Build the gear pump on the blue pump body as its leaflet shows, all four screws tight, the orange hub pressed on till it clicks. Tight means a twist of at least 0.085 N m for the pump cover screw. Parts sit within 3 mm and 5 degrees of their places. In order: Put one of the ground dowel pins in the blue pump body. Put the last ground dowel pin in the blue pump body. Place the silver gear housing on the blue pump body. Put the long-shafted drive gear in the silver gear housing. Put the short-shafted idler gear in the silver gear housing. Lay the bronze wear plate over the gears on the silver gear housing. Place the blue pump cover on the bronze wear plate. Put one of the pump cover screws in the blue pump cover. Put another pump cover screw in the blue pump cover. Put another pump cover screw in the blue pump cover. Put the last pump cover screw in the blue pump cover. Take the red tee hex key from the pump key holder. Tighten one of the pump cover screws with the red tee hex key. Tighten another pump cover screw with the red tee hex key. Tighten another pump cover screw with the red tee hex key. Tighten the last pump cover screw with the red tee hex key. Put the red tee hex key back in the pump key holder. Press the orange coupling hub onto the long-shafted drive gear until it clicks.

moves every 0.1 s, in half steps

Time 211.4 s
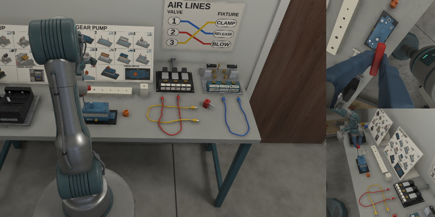C547 R426720473500600499543499410017e441602397

R508498502500404500500
R504498500500432500500
R503498499502464501500
R501500498
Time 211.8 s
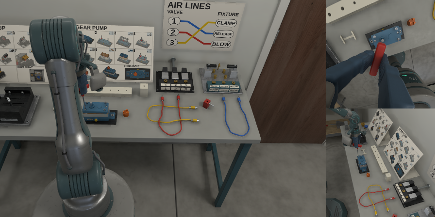C547 R427720474500600500583499444017e442603397

R501504498500498500500
R501506498
hold
hold
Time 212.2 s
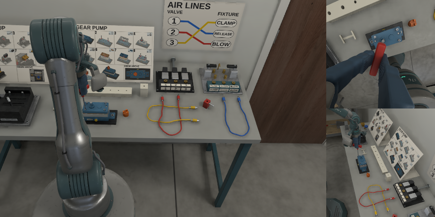C547 R427722474501600499583499445017e442603398

hold
hold
R500496496500522500500
R499496493500550500500
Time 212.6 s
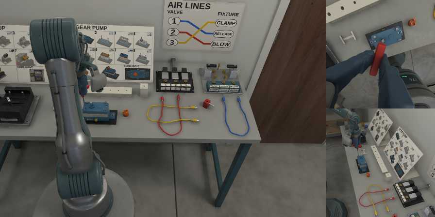C547 R426722474501600500580499440017e441603398

R497496492500580500500
R495496493500600500500
R494496495499612502500
R493496496499614502500
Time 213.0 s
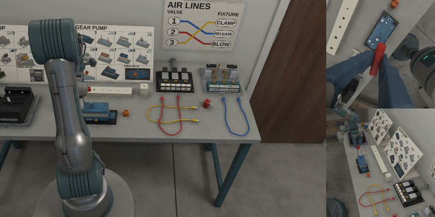C547 R425722473501600500533500406017e441603397

R493498496499614502500
R492498498500614500500
R493498501500614500500
R495498502500614500500
